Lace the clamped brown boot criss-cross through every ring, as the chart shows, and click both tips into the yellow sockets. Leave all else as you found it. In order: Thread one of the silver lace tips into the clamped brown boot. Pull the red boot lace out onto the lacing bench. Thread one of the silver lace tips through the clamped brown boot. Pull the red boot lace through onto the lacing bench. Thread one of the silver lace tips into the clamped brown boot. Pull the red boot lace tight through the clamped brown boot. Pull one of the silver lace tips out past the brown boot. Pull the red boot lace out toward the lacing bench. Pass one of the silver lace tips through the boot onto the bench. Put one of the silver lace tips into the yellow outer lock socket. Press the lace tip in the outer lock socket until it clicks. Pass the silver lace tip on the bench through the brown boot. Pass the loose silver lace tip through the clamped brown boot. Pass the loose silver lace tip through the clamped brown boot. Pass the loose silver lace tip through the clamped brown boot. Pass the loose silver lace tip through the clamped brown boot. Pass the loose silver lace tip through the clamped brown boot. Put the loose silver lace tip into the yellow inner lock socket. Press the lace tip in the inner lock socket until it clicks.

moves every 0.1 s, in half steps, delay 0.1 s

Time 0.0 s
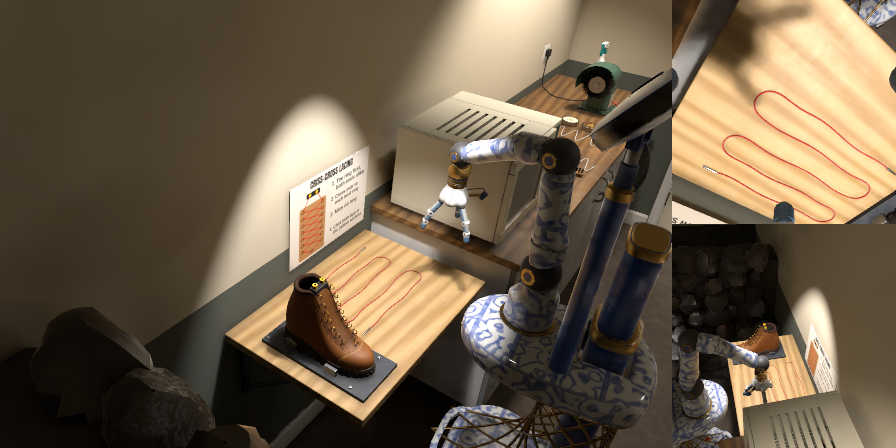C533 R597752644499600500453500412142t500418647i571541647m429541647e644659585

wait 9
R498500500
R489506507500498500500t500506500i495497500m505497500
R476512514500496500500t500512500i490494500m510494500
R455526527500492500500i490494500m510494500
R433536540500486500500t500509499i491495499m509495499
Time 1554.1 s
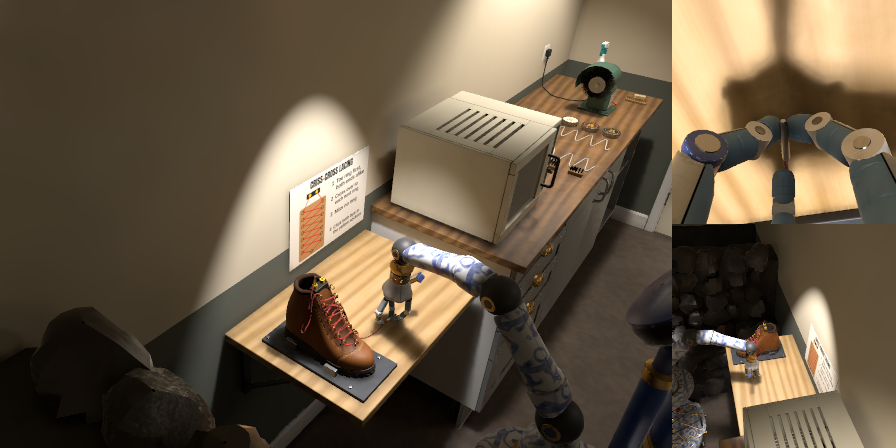C533 R553800588495600502513503401025t500491647i509504647m464520647e606722524

R516514515492500502500
R513512513494500499500
R513508511494500499500
R510508508
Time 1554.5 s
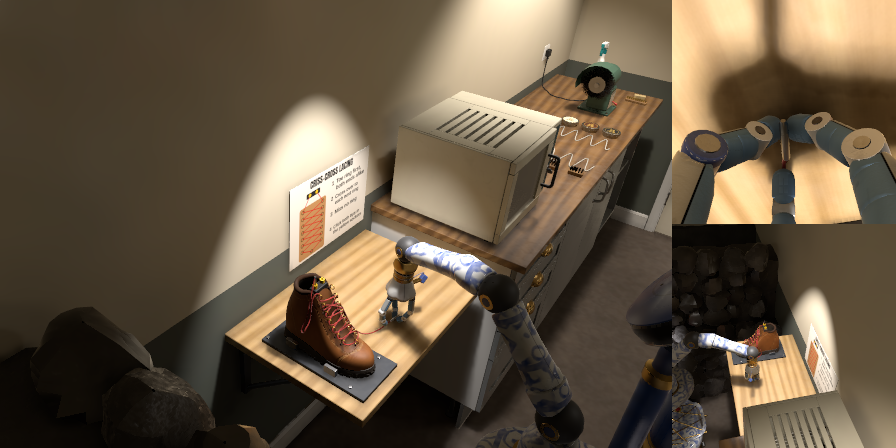C533 R556803591495600497513498401025t500491647i509504647m464520647e607725528

R508504506498500500500
hold
R500500500
hold
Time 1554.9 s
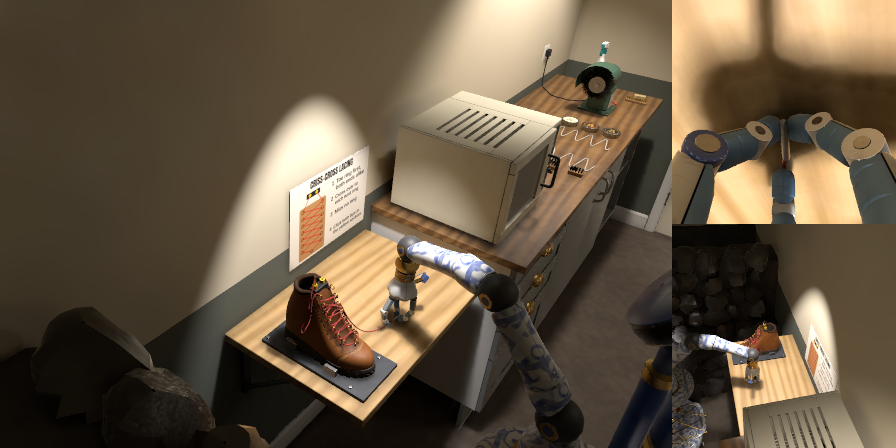C533 R557804592495600496513496401025t500491647i509504647m464520647e607726530

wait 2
R500500502
R502502501
R502502501
R502502501
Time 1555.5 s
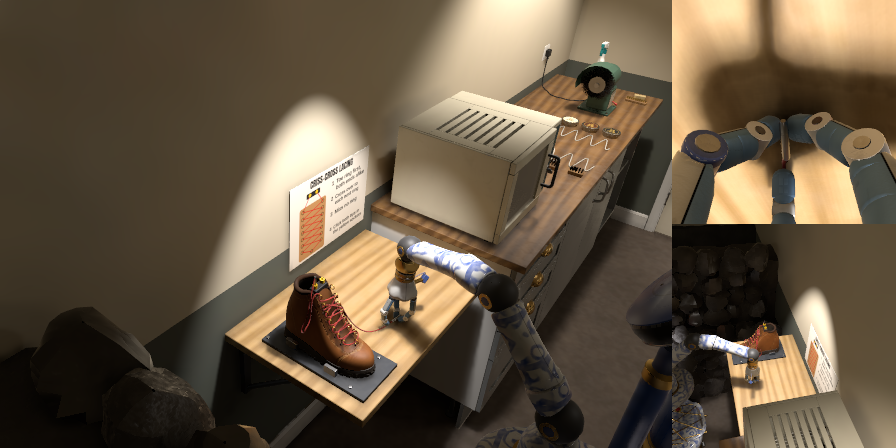C533 R557804592495600496513496401025t500491647i509504647m464520647e607726530

R503502503
R505504503
R502502501
R500500500t500499499i499501500
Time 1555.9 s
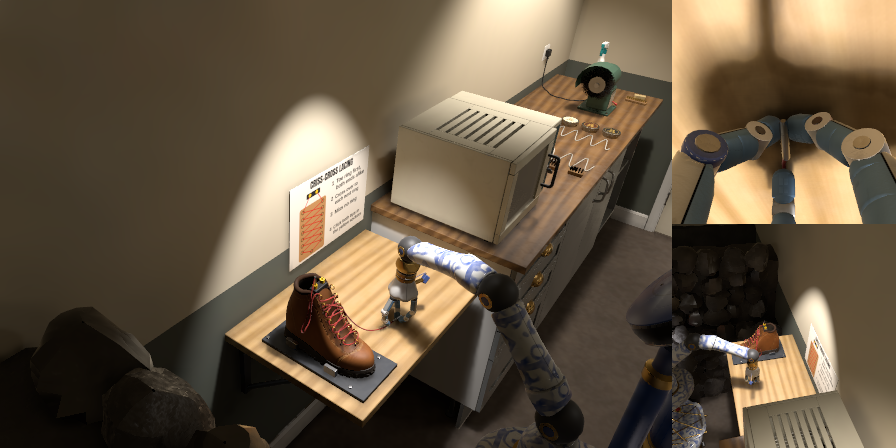C533 R558804593495600496513496401025t500491647i509504647m464520647e607726530

Rt500497499i498501500
Rt500496498i497502500
hold
Rt500501500i500499500
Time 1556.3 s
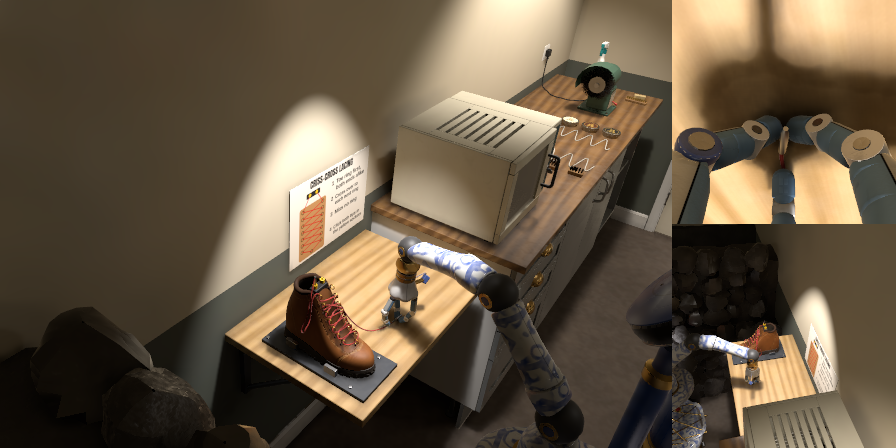C533 R558805593495600496513496401026t500489646i508506647m464520647e607726531

hold
Rt500502501
Rt500500501i502501500
Rt500495499i504503500
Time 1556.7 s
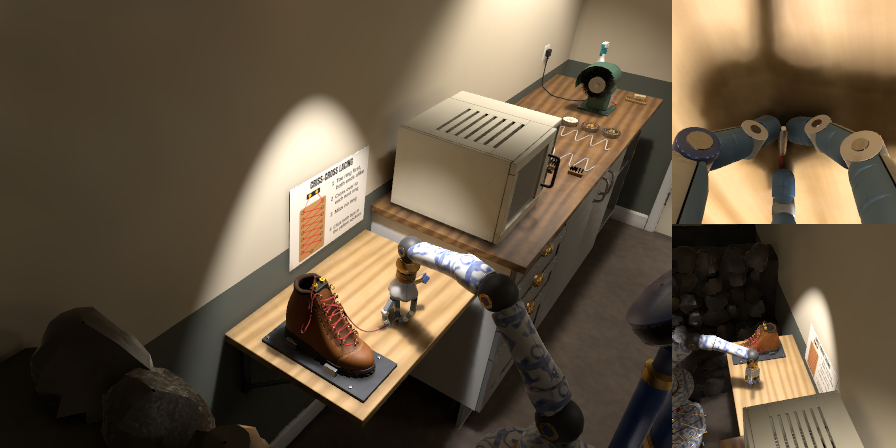C533 R558805593495600496513496401025t500489646i508506647m464520647e607726531

hold
Rt500495499i504502500
Rt500496501i504502500
Rt500497501i505502500
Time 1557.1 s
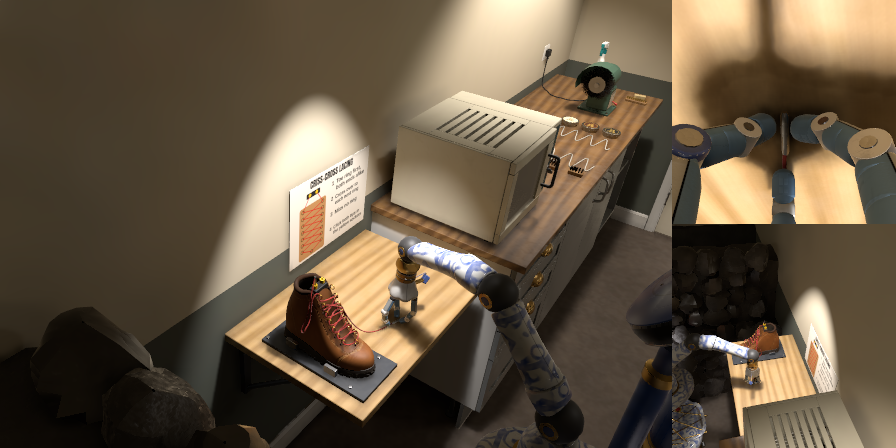C533 R558805593495600496513496401031t500484645i511508647m464520647e607726531

hold
hold
Rt500499500
hold
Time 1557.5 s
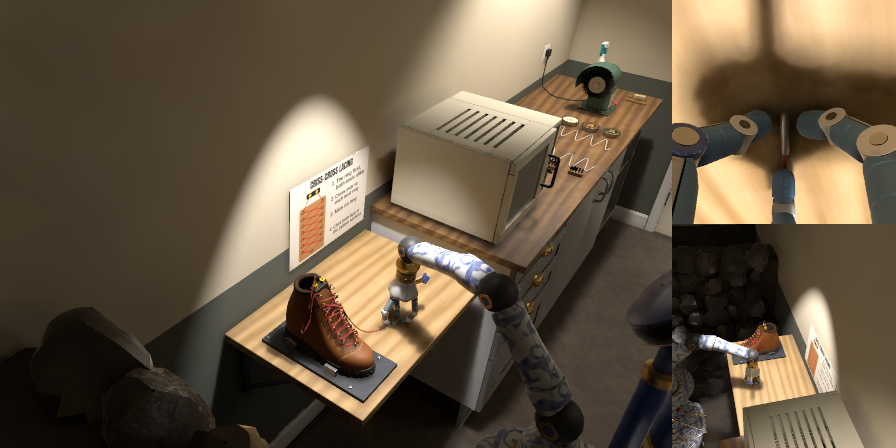C533 R558805593495600496513496401037t500481646i516510647m464520647e607726531

hold
R500490500
R500478500
R500464500
R501458498
R500462500
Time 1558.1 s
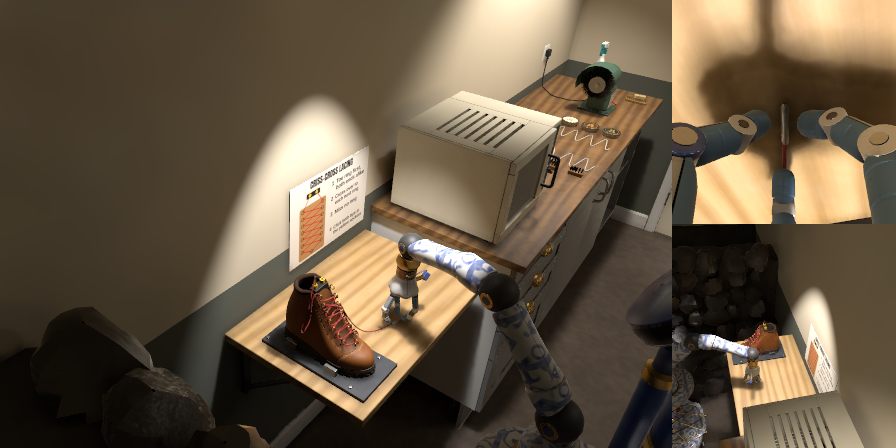C533 R558800593495600496513497401037t500481646i516510647m464520647e608725530

R500472500
R500486500
hold
hold
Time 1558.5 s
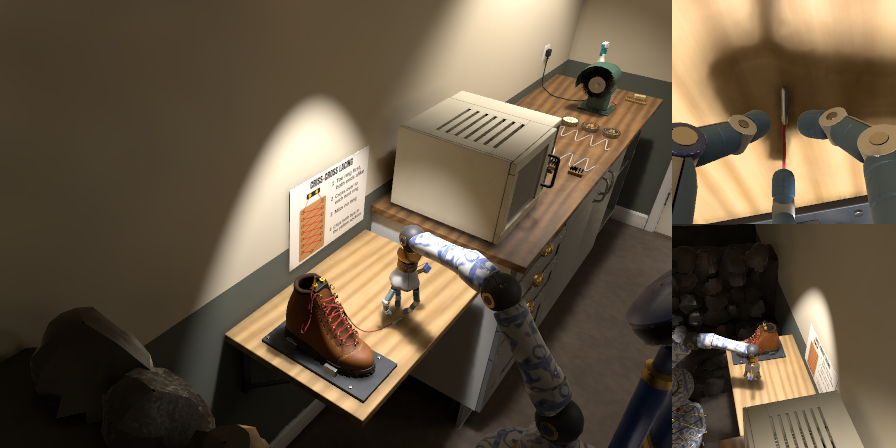C533 R558795593495600496513497401037t500481646i516510647m464520647e608724530

hold
R500498500500506498500
R498496499501516496500
R497496497504530493500
R495494495508542490500
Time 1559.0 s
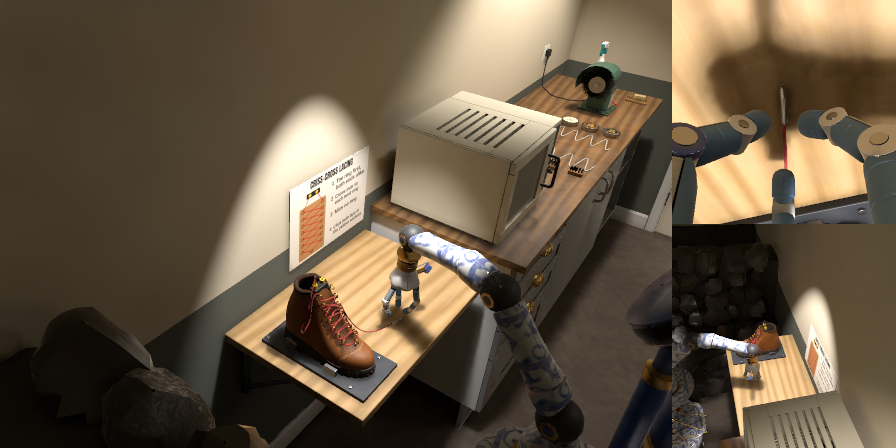C533 R558794593496600496508496400037t500481646i516510647m464520647e608725529

R495492495511558487500
R492490492513572487500
R490488492518578488500
R490488492520576489500
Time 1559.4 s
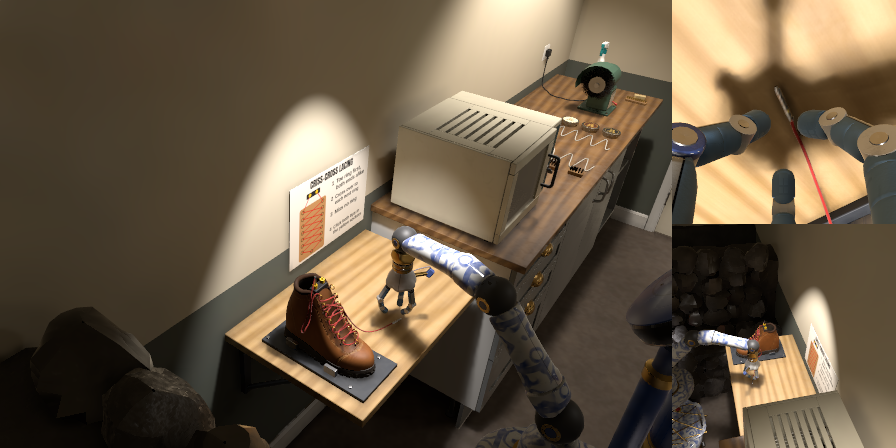C533 R557793592504600503469504405037t500481646i516510647m464520647e604725525

R492492494519566492500
R495494495515554492500
R497494497511536495500
R497496497508522498500
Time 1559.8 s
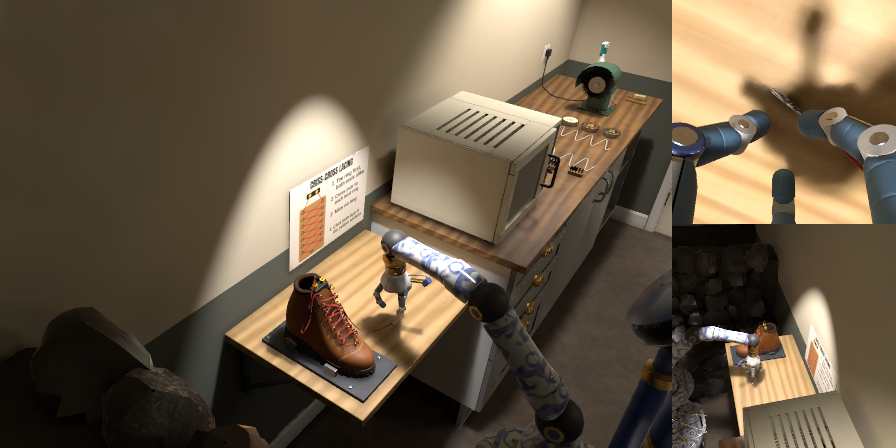C533 R556791591514598511429518432037t500481646i516510647m464520647e599726521

R500498498
hold
hold
hold
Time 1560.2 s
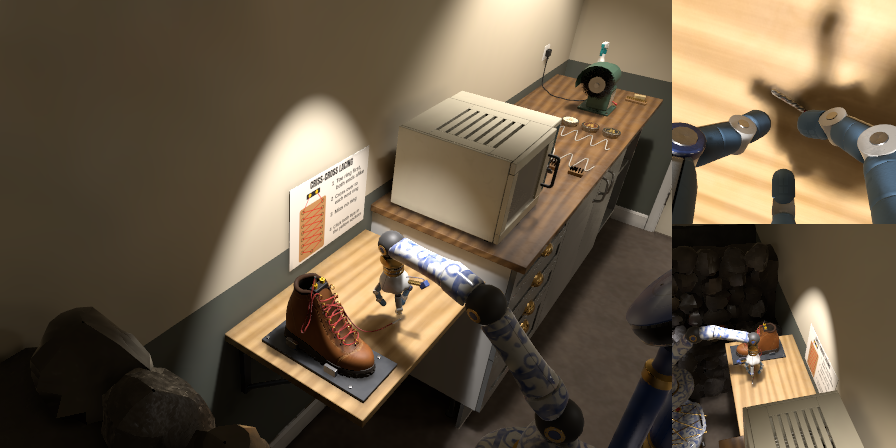C533 R556790590516598513423520440037t500481646i516510647m464520647e598726520

Rt500485495i516509494m502499494
Rt500481500i517509500m498502500
Rt500474501i523513501m492505501
Rt500475503i523513503m487508503
Rt500477501i521512501m485509501
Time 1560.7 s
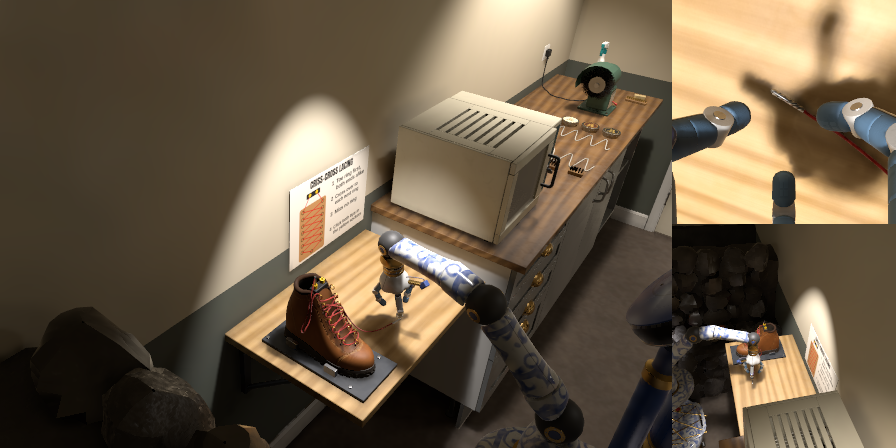C533 R556790590516598513423520439062t500463646i531518646m462522646e598726520

Rt500481500i520511500m484509500
Rt500482500i518510500m483510500
Rt500481500i514508500m484509500
Rt500482499i515509499m488507500
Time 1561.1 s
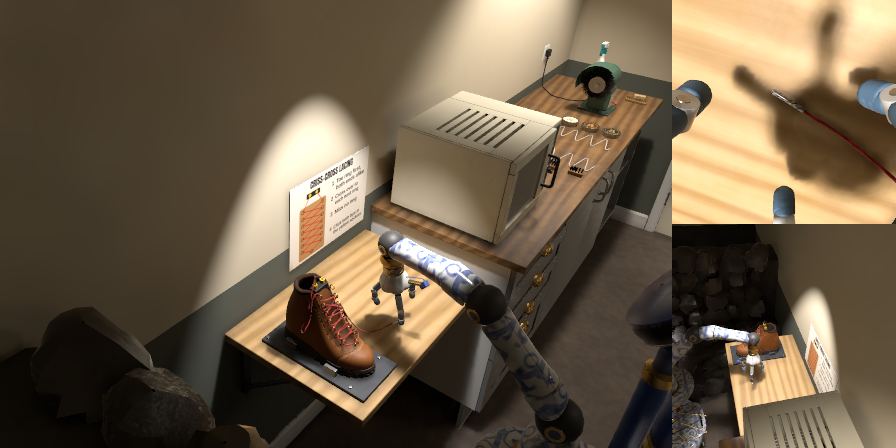C533 R556790590516598513423520439112t500437647i556532647m444532647e598726520

Rt500488500m492505500
Rt500494500m494503500
Rt500498500
hold
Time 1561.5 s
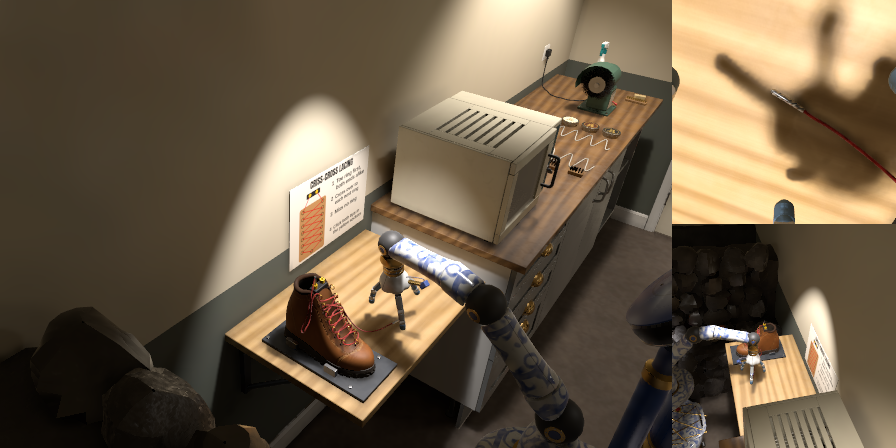C533 R556790590516598513423520439142t500418647i571541646m431540647e598726520

hold
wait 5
Rt500506500i495497500m505497499
Rt500512500i490494500m510494499
Rt500512500i489494500m510495499
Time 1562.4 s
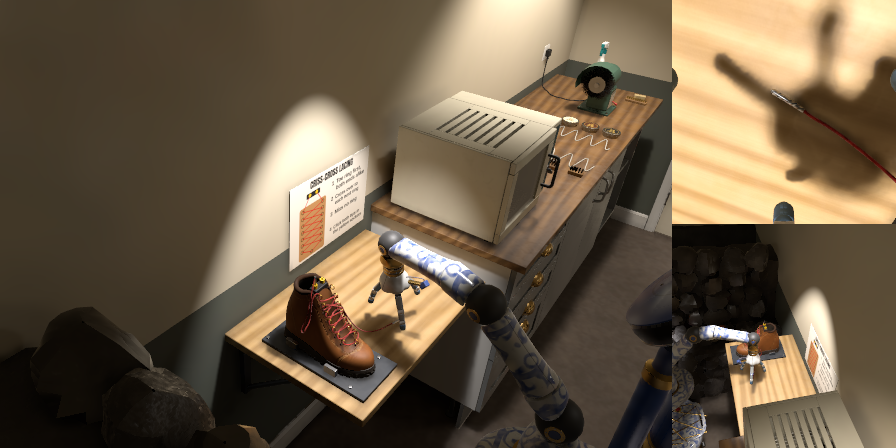C533 R556790590516598513423520439142t500419647i570541646m430540647e598726520

Rt500510500i490494500m509495500
Rt500506500i490494500m510494500
Rt500505500i490494500m511494500
Rt500505500i490494500m510494500
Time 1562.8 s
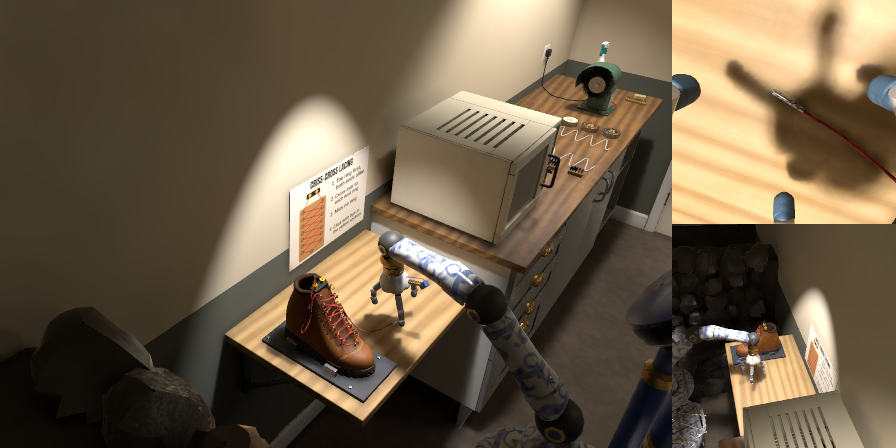C533 R556790590516598513423520439117t500433647i557533647m442533647e598726520

Rt500506500i490494500m510494500
Rt500507500i490494500m510494500
Rt500508500i490494500m510494500
Rt500509500i490494495m510494496
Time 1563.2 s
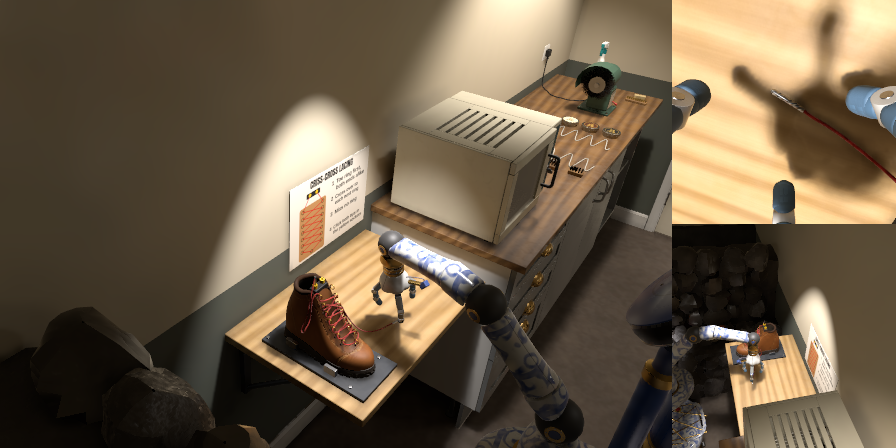C533 R556790590516598513423520439094t500440647i545526647m454526647e598726520

Rt500509500i490494492m510494492
Rt500509500i489494488m511494489
Rt500509499i490494490m511494489
Rt500511493i490494493m510495493
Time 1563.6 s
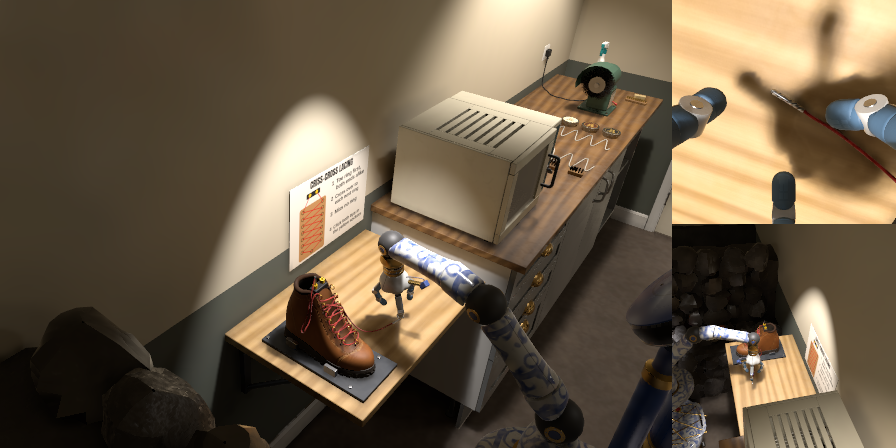C533 R556790590516598513423520439067t500450647i532518639m468519640e598726520

Rt500512489i491495497m509495496
Rt500512487i491495499m508495499
Rt500512492i495497500m507496500
Rt500509496i496497500
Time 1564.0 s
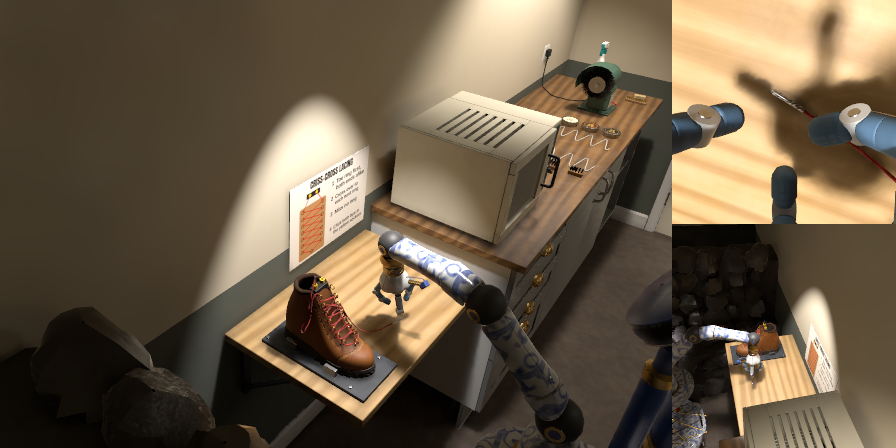C533 R556790590516598513423520439040t500465637i521512633m479513633e598726520

Rt500507499i496498500m505497500
Rt500505500i496498500
Rt500505500
Rt500507500
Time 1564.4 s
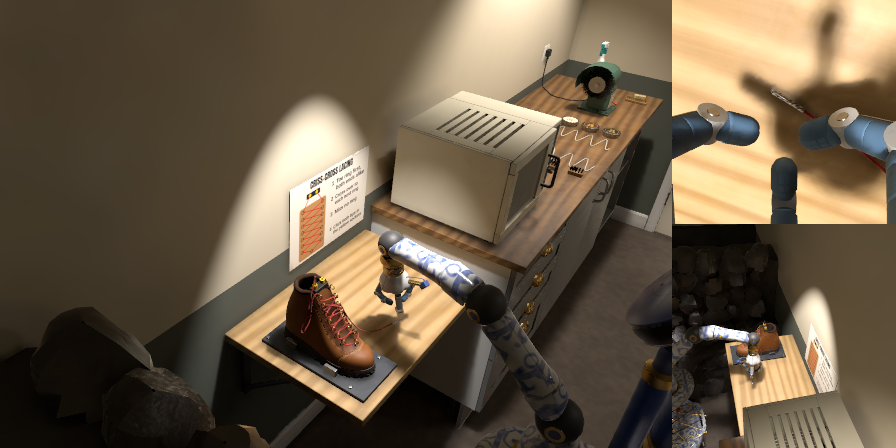C533 R556790590516598513423520439025t500475633i516509633m484509633e598726520

hold
Rt500500499
Rt500502498i496498498m504498498
Rt500502500i500500499m499500500
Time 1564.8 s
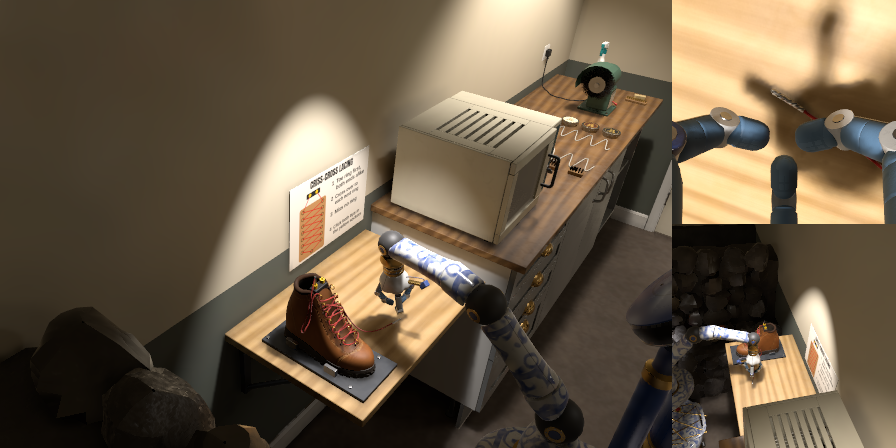C533 R556790590516598513423520439020t500480633i515508633m486508633e598726520

Ri501500500m499500500
Ri502501501
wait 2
Rt500488505
Rt500485507
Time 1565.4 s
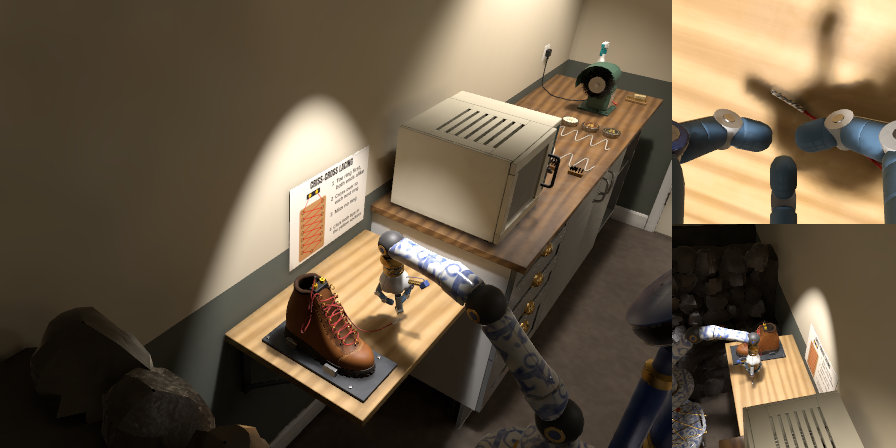C533 R556790590516598513423520439018t500483633i515508633m485508632e598726520

Rt500485507
Rt500484506
Rt500483504
Rt500483504
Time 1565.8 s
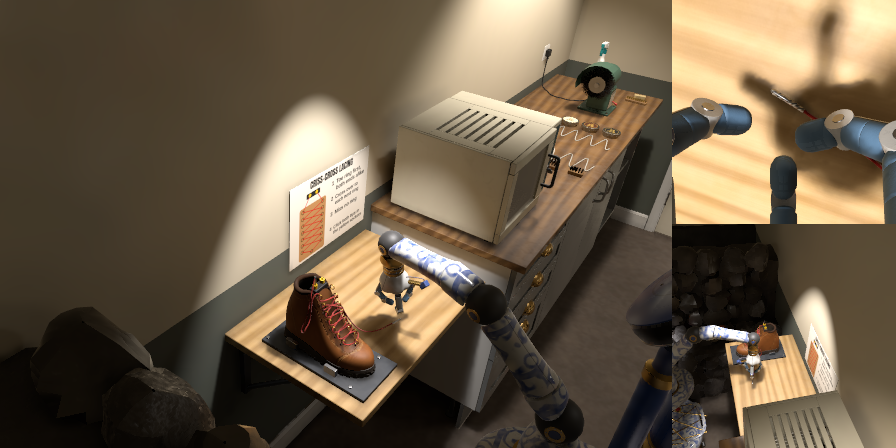C533 R556790590516598513423520439029t500466641i515508633m485508632e598726520

Rt500483502
Rt500482501
Rt500482500
Rt500482499
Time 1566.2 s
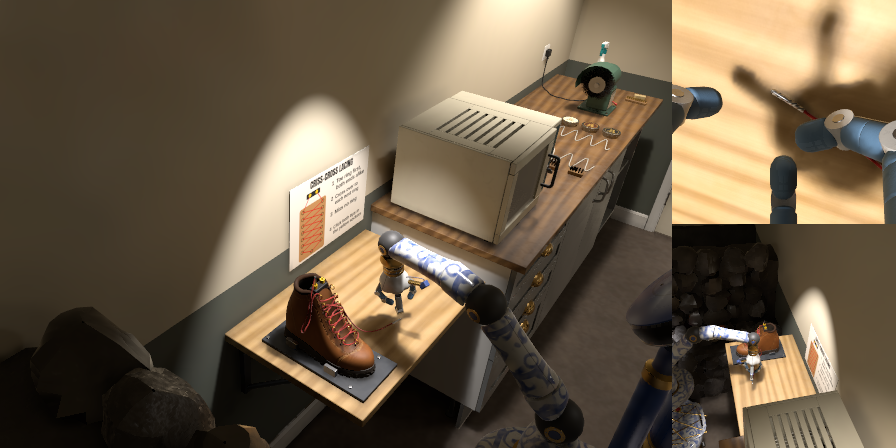C533 R556790590516598513423520439044t500444645i515508633m485508632e598726520

Rt500482497
Rt500482496
R500502500t500482494
R500512500t500482493
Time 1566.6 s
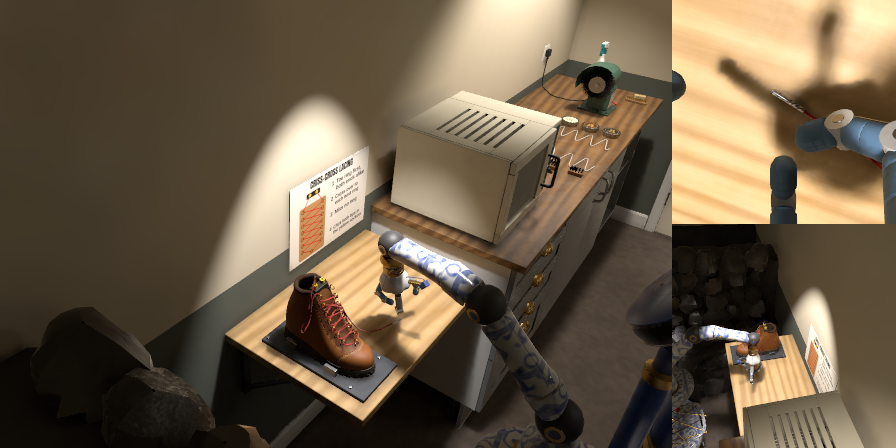C533 R556790590516598513423520439059t500422642i515508633m485508632e598726520

R500524500t500483492
R500538500500502498500t500489495e488508494
R500548500t500493496
R500546500t500494497
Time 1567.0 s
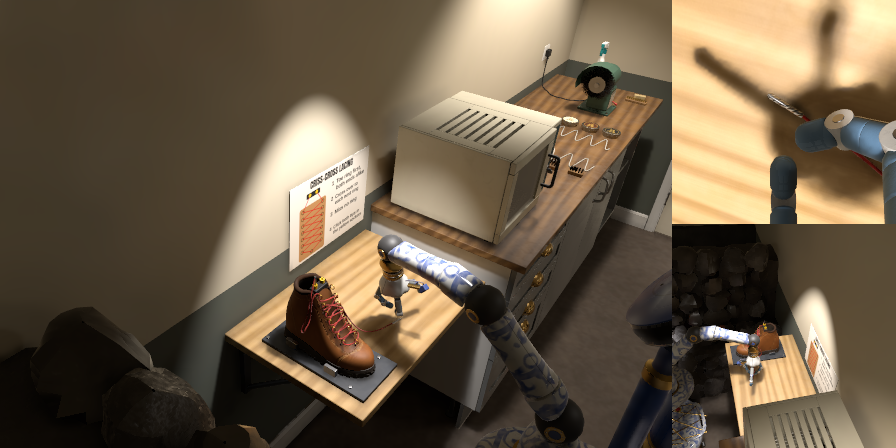C533 R556795590516598512423520440073t500401634i515508633m485508632e596727520

R500532500t500495497
R500516500t500494496
R500506500t500495496
Rt500494496
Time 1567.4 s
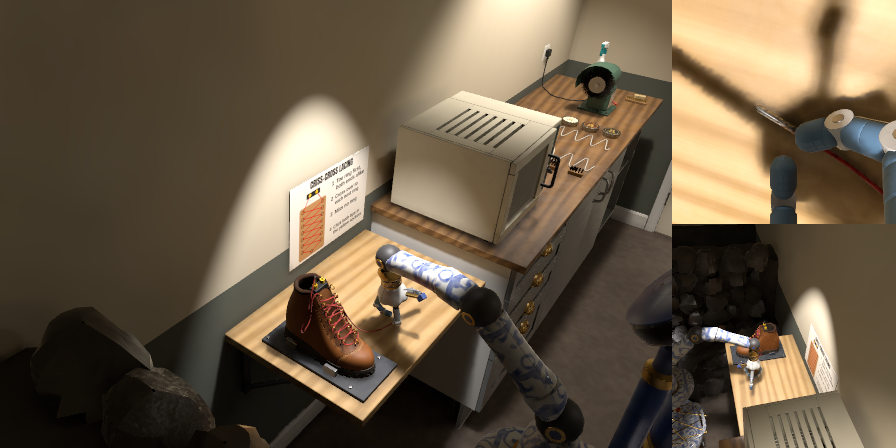C533 R555802590517598512423521440077t500394630i515508633m485508632e595728520

hold
R500502500
R502510500
R502518500500498502500
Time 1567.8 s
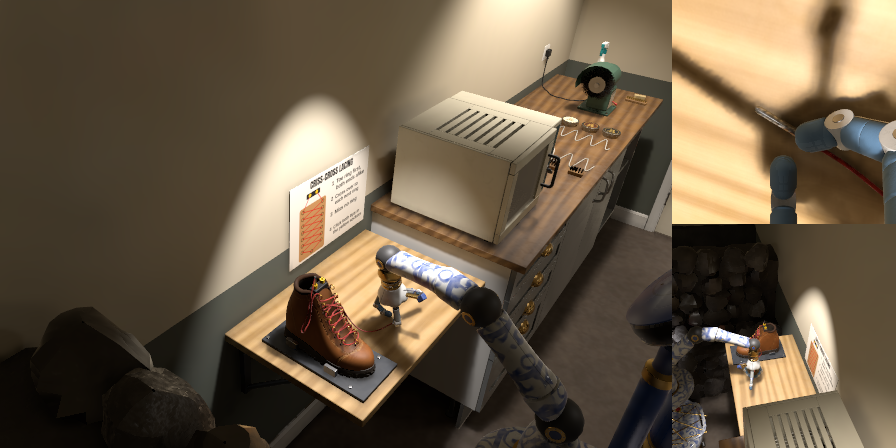C533 R556803590517598512423521440081t500389626i515508633m485508632e595728520

R502522500
R502520500
R500512500
hold
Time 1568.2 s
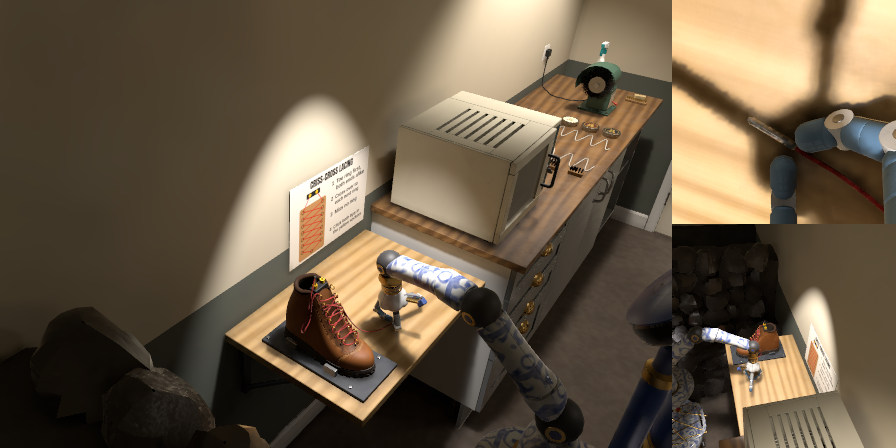C533 R556807590516598513423520439081t500388626i515508633m485508632e595728520

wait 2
R500500500
R500502500
R500504500
R502504500
R502504500
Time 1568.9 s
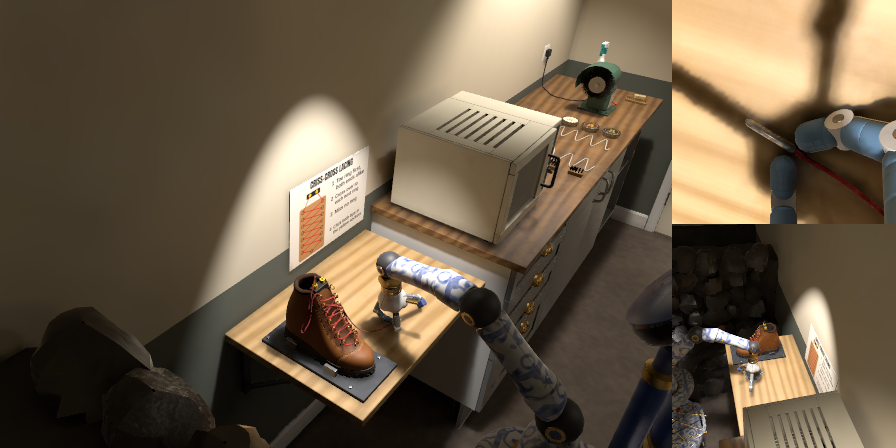C533 R556808590516598513423520439081t500388626i515508633m485508632e595729520

R500502500
R499504502
hold
R500500500
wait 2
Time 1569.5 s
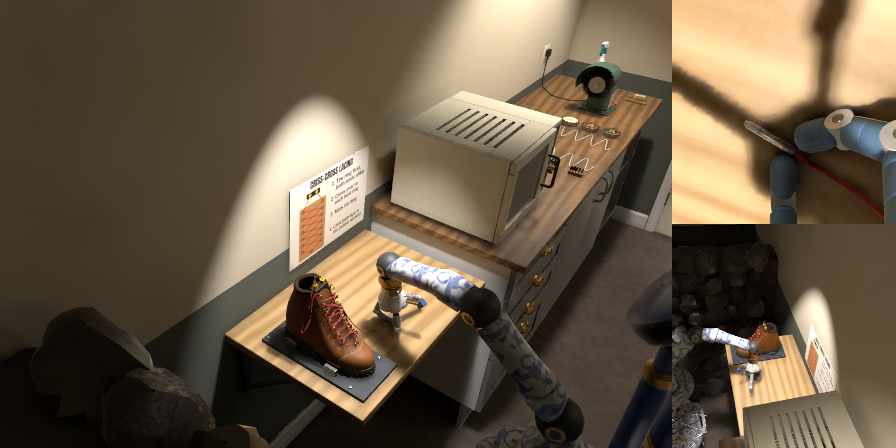C533 R556808590516598513423520439081t500388626i515508632m485508632e595729520

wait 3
R502500501t500523516i497499500m503499500
R502502501t500535520i496498500m504498500
Rt500531517
R500502502t500518507i496498500m504498500
Rt500509502i496498501m504498501
